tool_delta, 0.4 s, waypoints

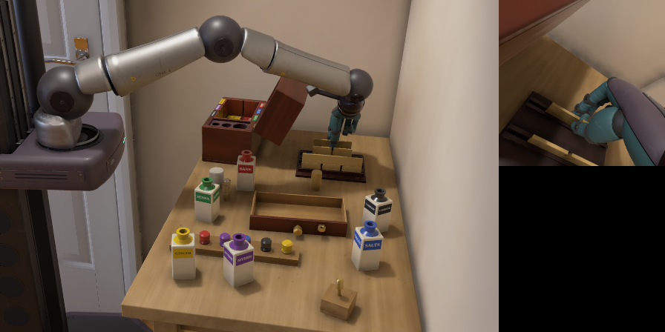R 247 618 1370, -10 99 1, 14 0 99, 1, tips 15 37 125, 24 53 126, 6 53 126, -10 40 66, -21 39 59. Base. Camera 667, 1 45 89, 100 -3 0

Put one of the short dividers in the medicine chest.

R502500485500500500499t502518493i497491496m499491495r500500495l501501497 B500500500
